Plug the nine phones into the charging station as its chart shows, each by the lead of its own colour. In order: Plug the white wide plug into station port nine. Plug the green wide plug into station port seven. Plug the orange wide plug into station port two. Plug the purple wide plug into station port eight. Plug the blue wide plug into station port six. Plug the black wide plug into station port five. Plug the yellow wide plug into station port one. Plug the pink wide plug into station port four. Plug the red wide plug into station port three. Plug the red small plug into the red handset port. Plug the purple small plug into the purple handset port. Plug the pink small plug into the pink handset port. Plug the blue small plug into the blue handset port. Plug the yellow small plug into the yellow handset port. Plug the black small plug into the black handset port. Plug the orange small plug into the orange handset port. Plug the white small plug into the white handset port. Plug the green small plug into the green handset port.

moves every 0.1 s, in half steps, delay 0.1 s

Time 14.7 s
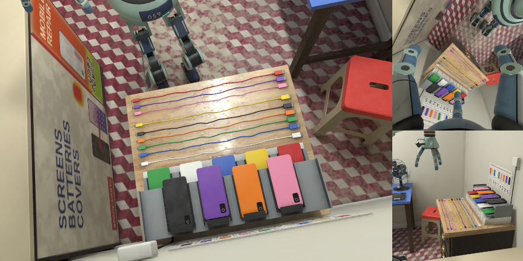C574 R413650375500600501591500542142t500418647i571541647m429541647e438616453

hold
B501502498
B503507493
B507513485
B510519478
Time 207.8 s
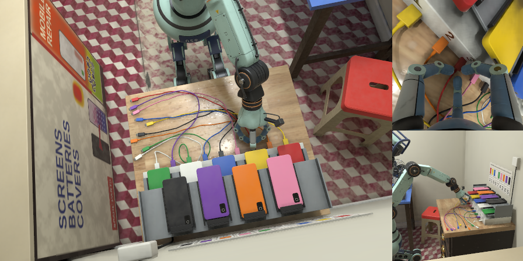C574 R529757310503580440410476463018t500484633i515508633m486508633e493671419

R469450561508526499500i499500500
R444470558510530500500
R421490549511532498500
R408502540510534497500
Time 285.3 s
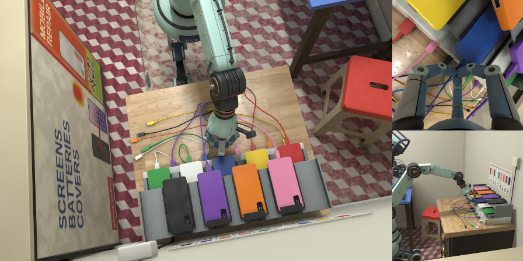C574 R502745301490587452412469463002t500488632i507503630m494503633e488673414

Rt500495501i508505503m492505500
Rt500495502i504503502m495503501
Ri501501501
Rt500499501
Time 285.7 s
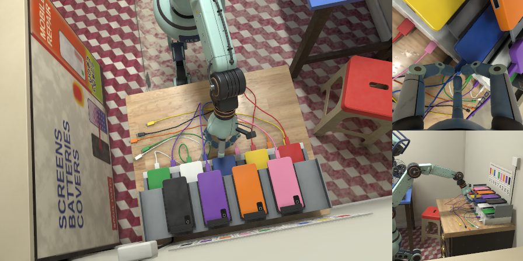C574 R502745301490587451412469463017t500483632i514508633m486508632e489673414

Rt500501500
hold
hold
R498480513500502500500
R495458528501508498500
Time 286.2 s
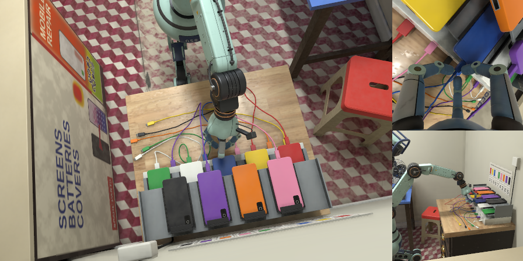C574 R502744302490587452412469464016t500484633i514508633m486508632e488672415

R489450543504520498500
R481454550505532496500
R464468548505536496500
R447484541505536496500
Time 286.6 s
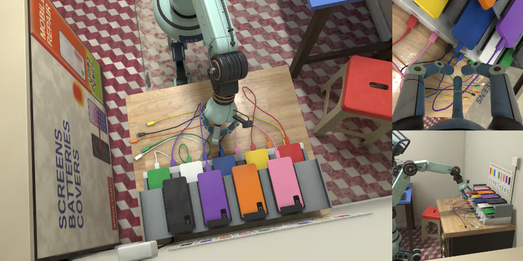C574 R497734312483588456406472482016t500484633i514508633m486508632e487668423

R432496533505536496500
R425500530505536496500
R422504530505536496500
R423504529503536495500
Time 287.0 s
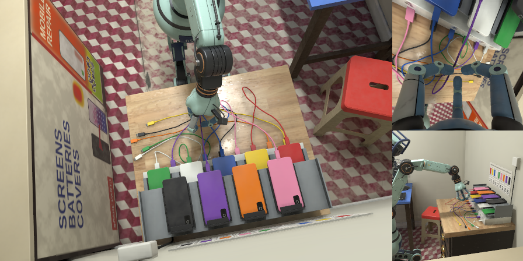C574 R481734319475590465403476508016t500484633i514508633m486508632e484665427

R423504529503536495500
R423506529505536496500
R426510528505536496500
R430514526503536495500
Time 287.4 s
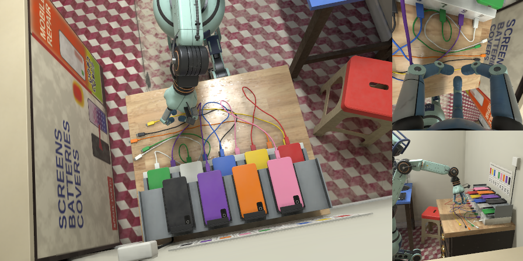C574 R466735325471592474407479530016t500484633i514508633m486508632e481665428

R437524524503536495500
R443536521503536495500
R457552516502536497500
R466564513501536496500
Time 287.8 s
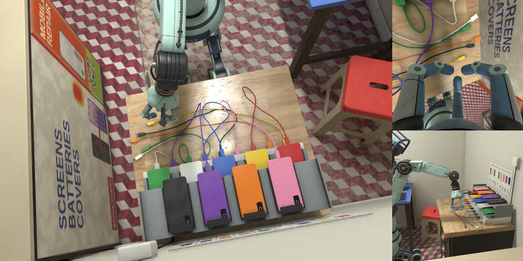C574 R452743331469594486420482557016t500484633i514508633m486508632e479666425

R473564510501532496500
R477556508501526496500
R489532505500514497500
R497510500500504500500
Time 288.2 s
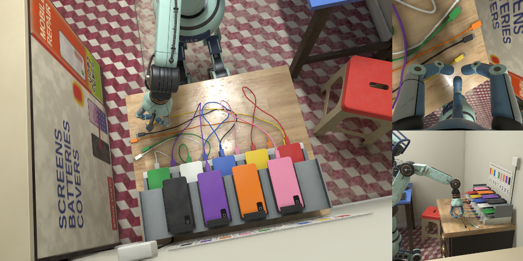C574 R447754333470595492431484571016t500484633i514508633m486508632e477668421

R500500500
hold
hold
R496518499500498500500
R492536497500496500500
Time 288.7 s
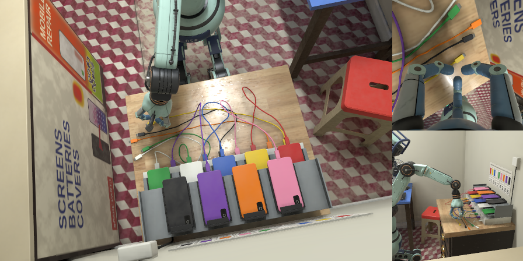C574 R447755333469595492432484571016t500484633i514508633m486508632e477668421

R492540497500494500500
R492536497
R496528499500498500500
R498518499
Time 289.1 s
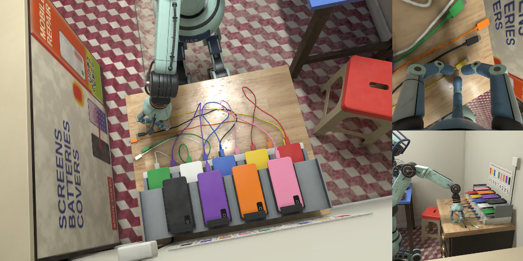C574 R445764333470595491429484569016t500484633i514508633m486508632e476670418

R500510500
hold
hold
Rt500504500i496497500m503498501
hold
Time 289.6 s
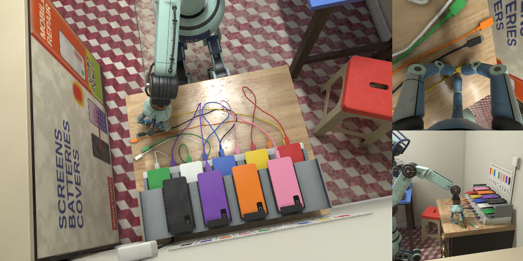C574 R445765333470595490429484569015t500485632i514508632m487508632e476670417

Rt500504500m504498500
Rt500499500i496497500m504497500
Rm504497500
Ri501500501m504498500
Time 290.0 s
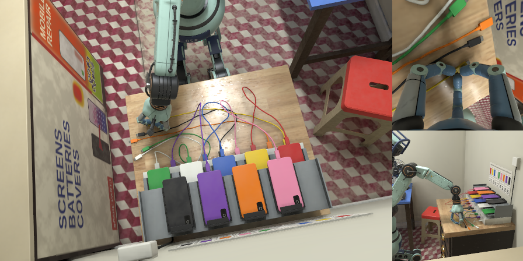C574 R445765333469595490429484569008t500486633i511506632m492505633e476670417

Ri501501501m504498500
Rt500502499i499500500m502499498
Rt500504498i496498498m504498496
hold
Ri496498499
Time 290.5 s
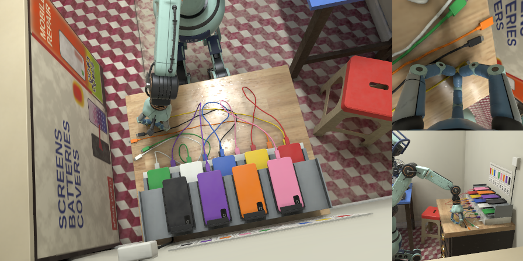C574 R445765333470595491429484569004t500487632i509505630m494504632e476670417

Ri497498499m504497496
R500500500t500504498i496498499m505496496
R500490500m506496496
R504474501t500505497i495498498m507496495
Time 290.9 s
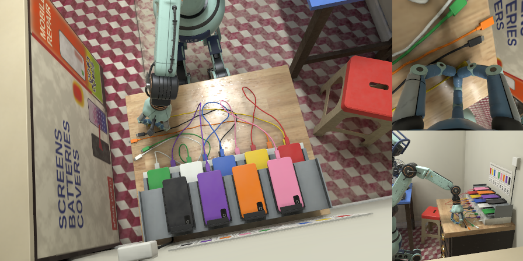C574 R445764333470595491429484569003t500488632i508504630m494504632e476670418

R508456503t500504498i497498499m506496496
R510448503
R511448505i496498498
R508462503t500504498
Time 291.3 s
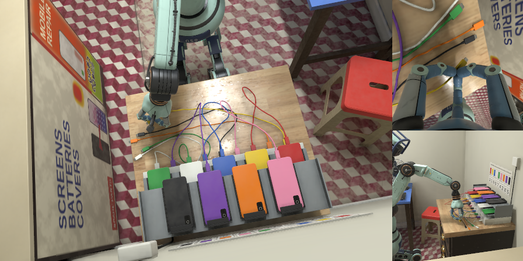C574 R447754333470595491429484569002t500489632i507503630m494504632e477668422

R504482501
hold
hold
hold
R509504529500494500500
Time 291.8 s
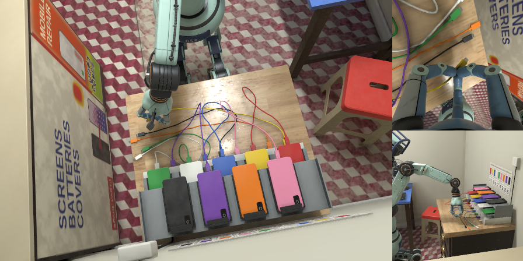C574 R448751333470595491429484569002t500489632i507503630m494504632e477667422

R519506560500488503500
R527506583499486504500
R532508596499484504500
R535510603500482503500t500504498m507495495
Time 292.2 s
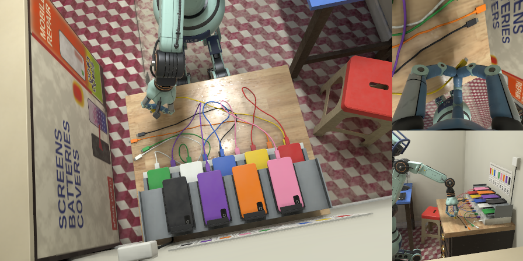C574 R452753347468594488424482562002t500489632i507503630m494504632e480660439

R537510603500482503500t500505497i495498497m508495494
R541508598500482503500t500506497i494497496m509494493
R548506595502480504500t500506496i493497495
R558504591502480504500m510494492
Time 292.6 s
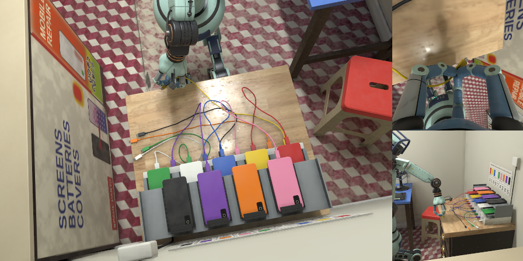C574 R461755369468593482416481550001t500489632i507503631m494504633e479656461

R567500585500482503500t500506496
R574498579500482503500
R580498574502482501500
R586496566502482501500
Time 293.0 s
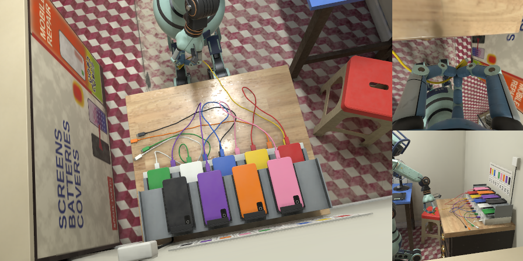C574 R477755388467591476410478538001t500489632i507503631m494504633e468656475

R589490558500482503500
R594484540500480503500
R602480519502480501500
R604474498500482503500
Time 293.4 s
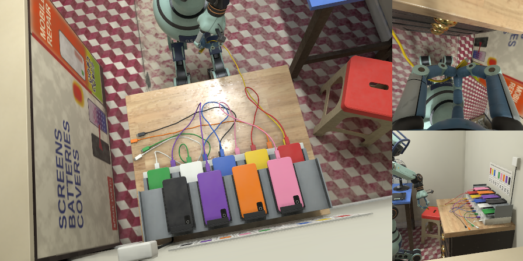C574 R497752398469590470406475524001t500490632i507503631m494504633e457658467

R601470479500482503500
R588470452500480503500
R569472431498478503500
R547474410496478502500
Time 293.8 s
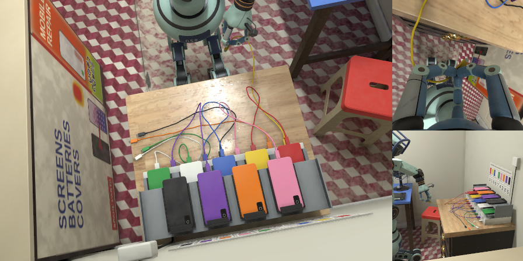C574 R517746391471589465404472510001t500490632i507503631m494504633e468657455

R525478400496480502500
R512480393494480501500
R509480391494480501500
R506480391494480501500
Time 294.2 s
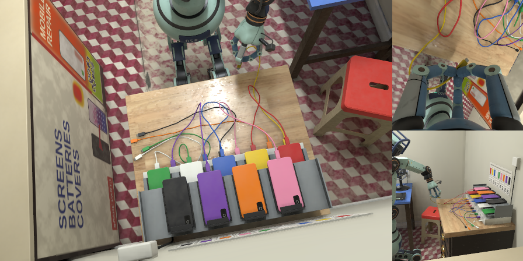C574 R522741369475588459404471496001t500490632i507503631m494504633e477658449

R505480393493480503500
R505480393493482503500
R506482391495482504500
R505482390495480504500
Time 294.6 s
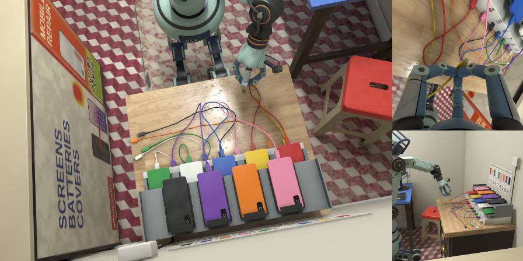C574 R524737346480587454406469483001t500490632i507503631m494504633e485661439

R505486393493480503500
R506500401493480503500
R507516411494482501500
R508536427494484501500
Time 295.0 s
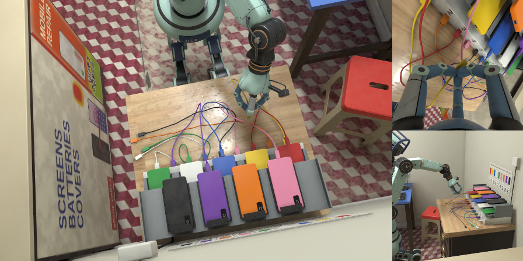C574 R525736324485585449411467470001t500490632i507503631m494504633e492666427

R509548443494484501500
R508538454494488501500
R502522462
R499510477498498499500t500505497i494497497m508494494
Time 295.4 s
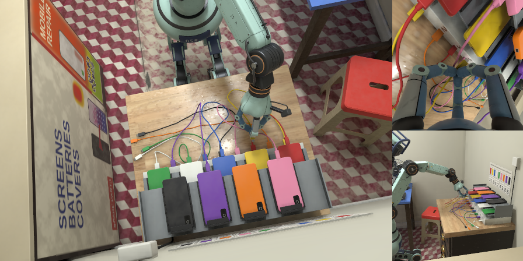C574 R527744313489584446414465463001t500490632i507503631m494504633e494670421

Rt500504498i495498498m507495495
hold
Ri495498497m508495494
Rt500505497
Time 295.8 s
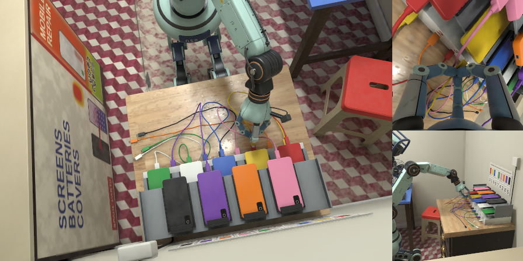C574 R527745310490583446414465462001t500489632i507503631m494504633e495671419

hold
hold
R503498492502492497500
R503496485505486493500
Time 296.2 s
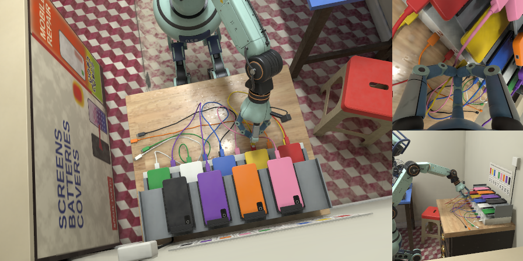C574 R527745310491584446414466461001t500490633i507503631m494504633e494671419

R501496488503490495500
R500500497501496498500
hold
hold
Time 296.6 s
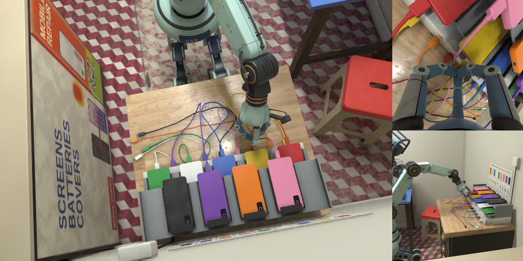C574 R527745308497585447416469455001t500490633i507503631m494504633e494672418

hold
R498502499
R497504498
R498504496
R501502496
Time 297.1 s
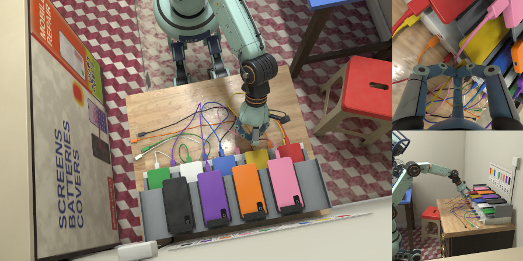C574 R527745307497585447416469455001t500490633i507503631m494504633e494672418

R501500496
R501500496
hold
hold
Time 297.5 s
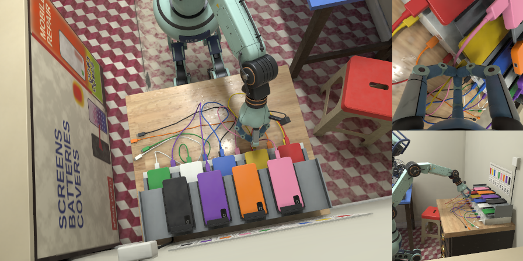C574 R527745307497585447416469455001t500490633i507503631m494504633e494672417

Rt500506496i493497496m509494493
Rt500507496i493497495m510494492
Ri492496494
Rt500507495m511493491
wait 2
R499500502
R499500504
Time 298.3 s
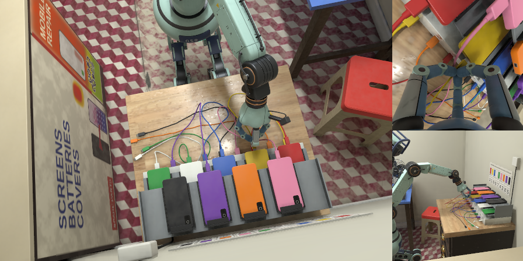C574 R527745307497585447416469455001t500490633i507503631m494504633e494672417

R501498506t500506496i493497496m510494493
Rt500505497i495498497m508495494
hold
hold
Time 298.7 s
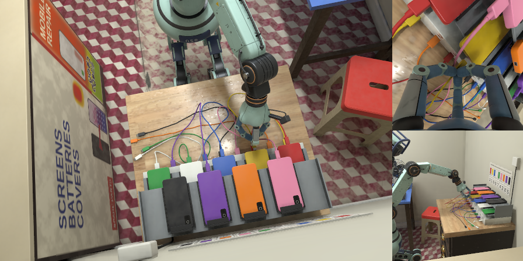C574 R527745308497585447416469455001t500490633i507503632m494504634e494672418

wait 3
R500498500
R501496498
R501498496
R501500496
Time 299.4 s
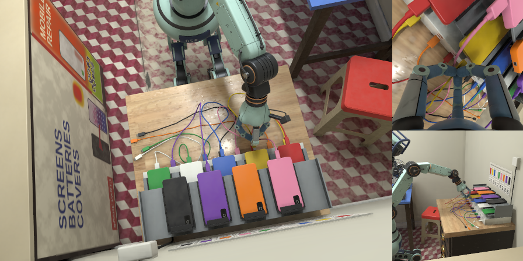C574 R527745307497585447416469455001t500490633i507503632m494504634e494672418

R501500496
R502500494
hold
R500500497t500506496i494497496m509494493
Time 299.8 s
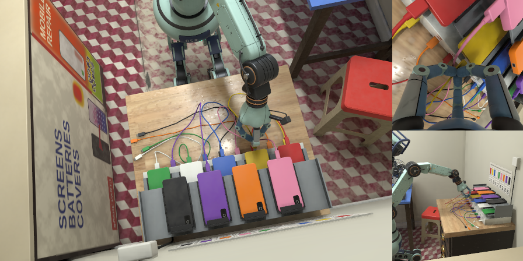C574 R528745307497585447416469455001t500490633i507503632m494504634e494672417

Ri493497495m510494492
Rt500507495i492496494m511493491
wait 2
R501500496
R500500493
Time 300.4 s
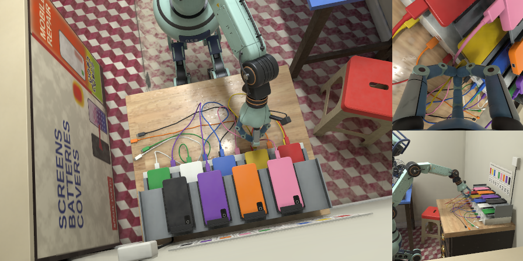C574 R527745307497585447416469455000t500490633i507503632m494504634e494672417

R500502490
R501502488
R502502487
R502502484
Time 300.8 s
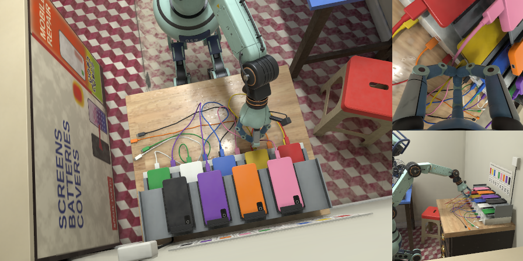C574 R528745306497585447416469455001t500489633i506503631m494503633e495673416

R503502482
R502502487
R501502491
R499502494
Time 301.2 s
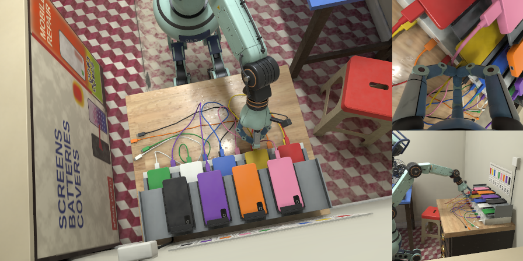C574 R528745305497585448416469455001t500489633i506502631m494503633e495674416

R501500496
R501500496
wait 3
Rt500507496i494498495m510495492
Rt500502498i499501498m503499496
Rt500497499i505504500m495503498
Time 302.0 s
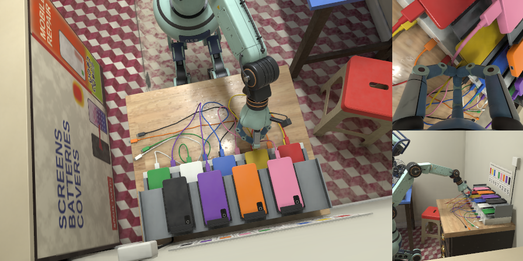C574 R528745305497585447416469455001t500489632i507503631m494504633e495673416

Rt500495500i507505501m492504499
Rt500494501m492504500
Rt500495502m495503501
Rt500499501
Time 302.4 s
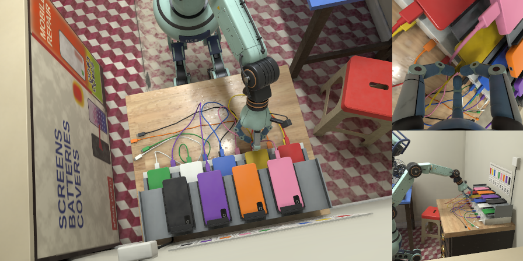C574 R528745304497585447416469455016t500483633i513507632m486508632e495674415

hold
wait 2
R498480513502502501500
R495458528503508500500
R486448544504518498500
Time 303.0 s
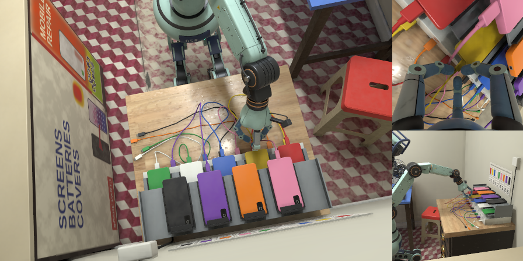C574 R527742306496585448416469456016t500484633i514508632m486508632e494672418

R472450554507530497500
R447468541507534497500
R422486523508536496500
R406498512508536496500
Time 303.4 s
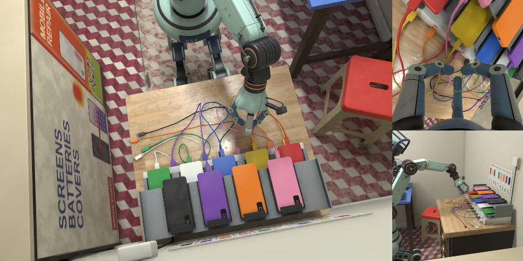C574 R518733316487587453407472475016t500484633i514508632m486508632e490667425

R401502508506536495500
R398504509506536495500
R399506507506536495500
R399504504508536496500
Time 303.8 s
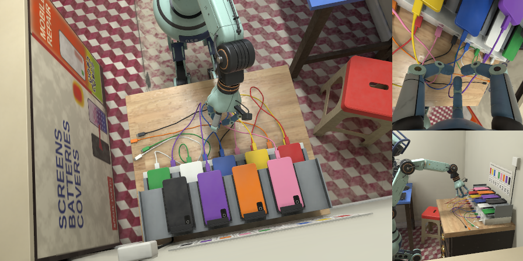C574 R496734318479590462403478500016t500484633i514508632m486508632e486666426

R400504505508536496500
R399504507506536495500
R399504507505536496500
R399506507505536496500
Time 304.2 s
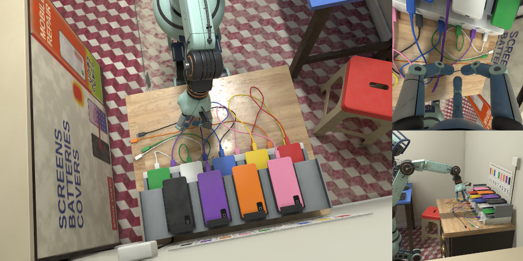C574 R473734320475593473405482526016t500484633i514508632m486508632e482667423

R402512506506536495500
R409522504506534495500
R418536505505534496500
R432554506503536495500
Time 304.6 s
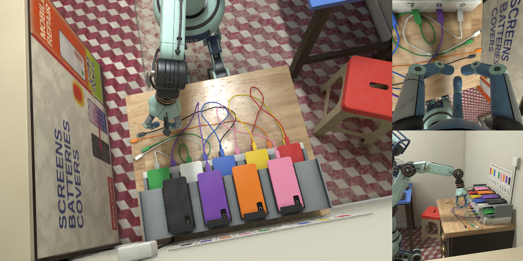C574 R455737322473595483413484547016t500484633i514508632m486508632e478669419

R443568504502534494500
R454568502502528494500
R468556504501524496500
R483532503
